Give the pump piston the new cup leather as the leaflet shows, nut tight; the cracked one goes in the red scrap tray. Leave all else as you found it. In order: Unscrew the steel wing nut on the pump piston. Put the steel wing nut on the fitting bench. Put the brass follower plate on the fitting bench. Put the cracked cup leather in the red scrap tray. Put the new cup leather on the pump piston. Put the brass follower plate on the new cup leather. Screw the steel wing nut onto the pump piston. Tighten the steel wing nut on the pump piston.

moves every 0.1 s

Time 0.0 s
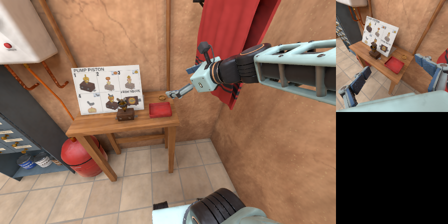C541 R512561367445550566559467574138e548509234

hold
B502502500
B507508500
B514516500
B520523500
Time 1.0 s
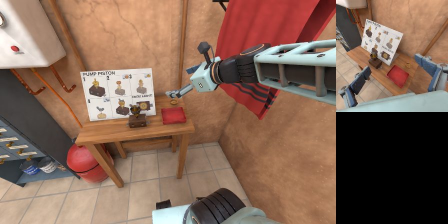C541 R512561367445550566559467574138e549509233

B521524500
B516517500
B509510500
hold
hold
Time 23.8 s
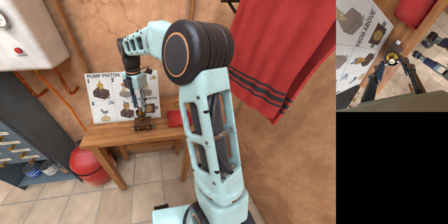C541 R463600377500600501583501445052e512517305

R500501500499445500500
R500501500500444500500
R500501500500447500500
R501501500500464500500
R501501500500482500514
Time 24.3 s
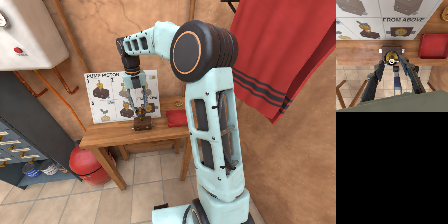C541 R463600377500600500590500543052e516518308

R501501500500493500500
hold
hold
R499499500
hold
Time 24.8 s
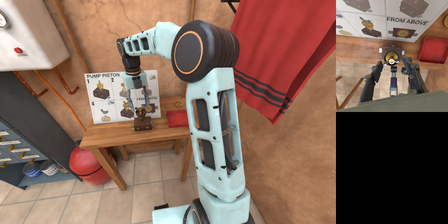C541 R463600377500600500588500548066e516518308

hold
hold
R500500500500523500500
R500500500500546499500
R500500500500555499500
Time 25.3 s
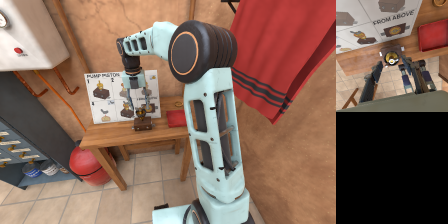C541 R463600377500600500600500507066e515518307

R500500500500555500500
R500500500500555500500
R499500500500555499500
R500500500500556499500
R500500500500556499500
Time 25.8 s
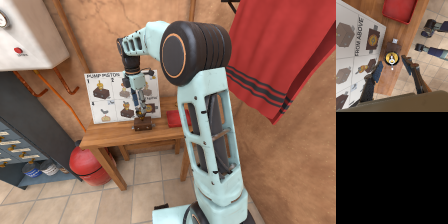C541 R463600377500600500557500418066e511517305

R500500500500555500500
R500500500500556500500
R500500500500556499500
R500500500500555499500
R500500500500554499500e490501494
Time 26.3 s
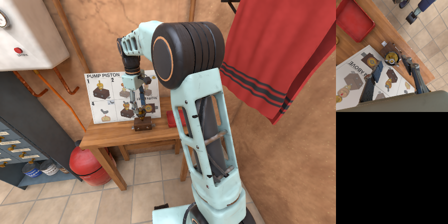C541 R463600377500600500458500409066e508517302

R501500500500555499500
R499500500500556500500
R500500500500555500500
R500500500500555499500
R500500500500554499500
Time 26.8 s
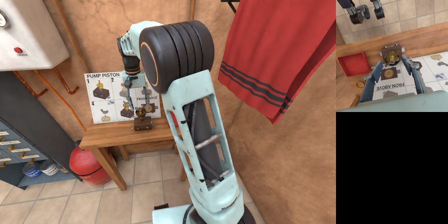C541 R463599377500600500402500480066e503517300

R500500500500555499500
R500500499500555500500
R500500500500555500500
R500500500500556499500
R500500500500555499500
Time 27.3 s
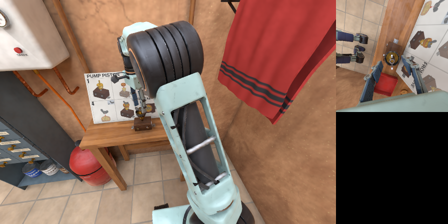C541 R463599377500600499441501581066e499518298

R500500500500556499500
R501500500500556499500
R500501500501555499500
R499501500501555500500
R500500500500556500500e488503494
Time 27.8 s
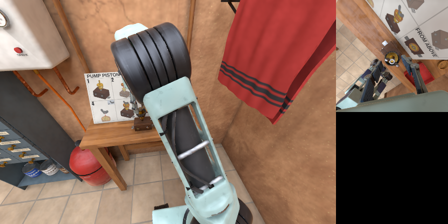C541 R463600377500600500540500592066e495519296

R500499500500556500500
R499500500500551499500
R500500500500535499500
R500500501500518500478
R500500500500508500500
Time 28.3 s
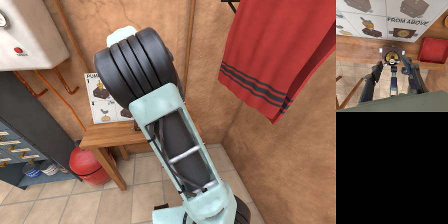C541 R463599377500600500587500549066e490520294

hold
R500500500500501500500
hold
hold
hold
R500500500500500500490
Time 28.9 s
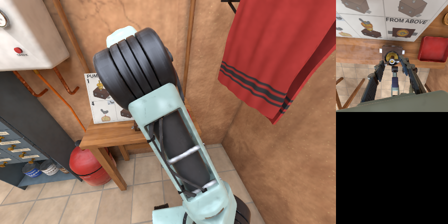C541 R463599377500600500589500546052e490520294

hold
hold
R500500500500477500500
R500500500500454500500
R500500500500445500500
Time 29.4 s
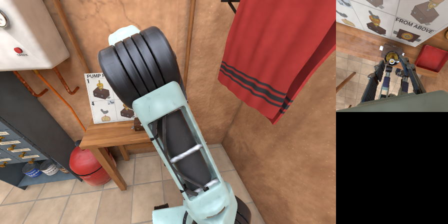C541 R463599377500600500569500573052e491520295

R500500500500445501500
R500500500500444501500
R500500500500444501500
R500500500499445501500
R500500500499445501500
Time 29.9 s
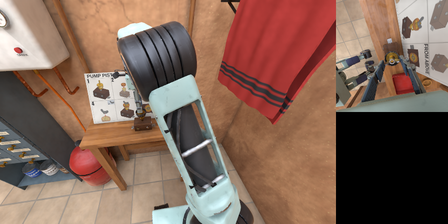C541 R463599377500600500482500598052e497518297

R500500500500445501500
R500500500499444501500
R500500500499444501500
R500500500500445501500
R500500500500445501500
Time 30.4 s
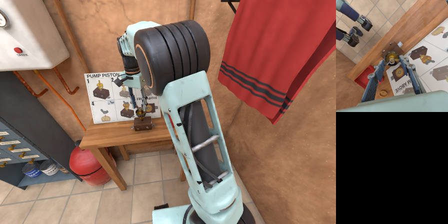C541 R463599377500600500403500525052e502517299

R500500500500444501500
R500500500500445501500
R500500500499444501500
R500500500499444501500e505500503
R500500500499445501500
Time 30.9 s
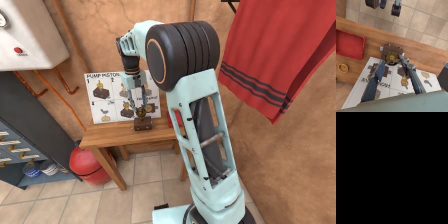C541 R463599377501600500430501428052e505517301

R500500500499445501500
R500500500499445501500
R500500500499444501500
R500500500498445501500
R500500500498445501500
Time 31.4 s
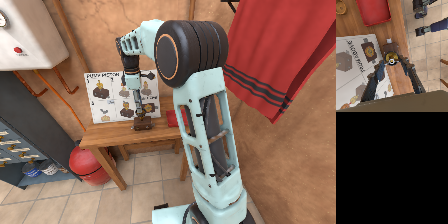C541 R463599377500600501526501404052e509517303

R500500500498445501500
R500500500499444500500
R500500500499444500500
R500500500499445500500
R500500500499445500500
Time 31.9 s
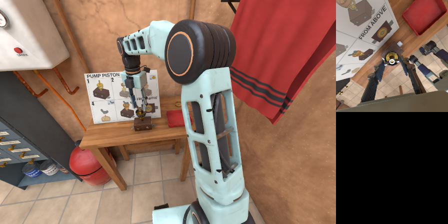C541 R463599377500600500596500474052e514517306

R500500500500445500500
R500500500500447500500
R500500500500464500500e502501502
R500500500500481500514
hold
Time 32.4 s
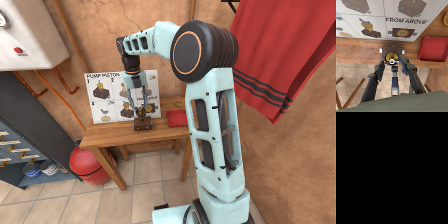C541 R463599377500600500588500547055e516518308

hold
R500500500500500500500
hold
hold
R500501500500521500500
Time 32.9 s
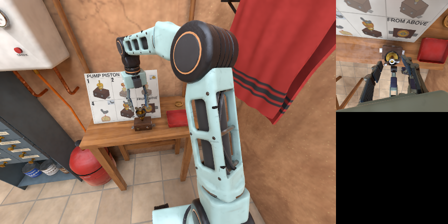C541 R463599377500600500589500545066e516518308

R500501500500543500500
R500500499500551499500
R500500500500552499500
R500500500500551499500
R500500500500551500500
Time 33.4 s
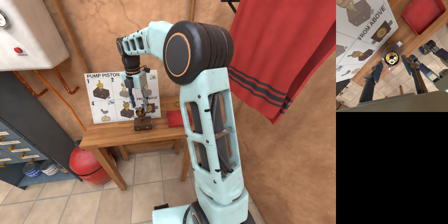C541 R463599377500600500589500454066e513518306

R500499500500551500500
R500499500500551499500
R500500500500551499500
R500500500500551499500
R500500500500552499500
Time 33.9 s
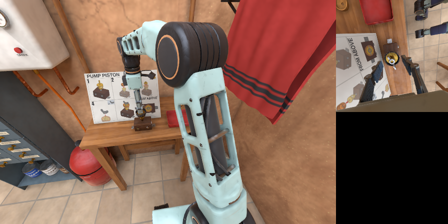C541 R463599377500600500513500401066e509517303

R500500500500552500500
R500501500500551500500
R500500500500551499500
R500500500500551499500
R500500500500549499500
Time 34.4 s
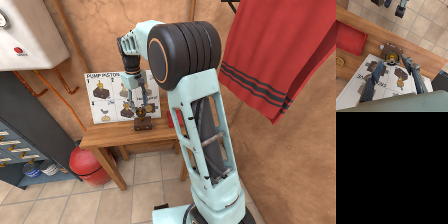C541 R463599377500600500433500426066e506517301

R500500500500534500500
R499500500500517500478
R500500500500507500500
R500500500500503500500
hold
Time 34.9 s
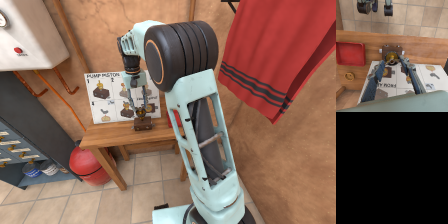C541 R463599377500600500411500454052e505517301

hold
R500500500500479500500
R500501500500457500500
R500501500500449501500
R500501500500448501500e504500502
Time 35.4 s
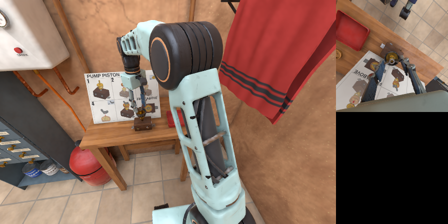C541 R463599377500600500453500412052e507517302

R500501500500447501500
R500501500500447501500
R500501500500448501500
R500501500499448500500
R500501500499447500500
